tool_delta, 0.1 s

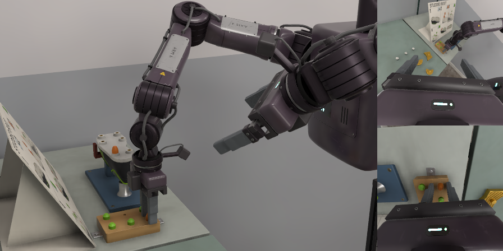R -96 618 1135, 0 100 0, 44 0 -90, 32. L 78 279 815, -60 55 59, 47 -36 81, 110. Base. Camera 656, 0 33 94, 100 1 0

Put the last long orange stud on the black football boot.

R500500500500500500468 L500500500500500500500 B500500500
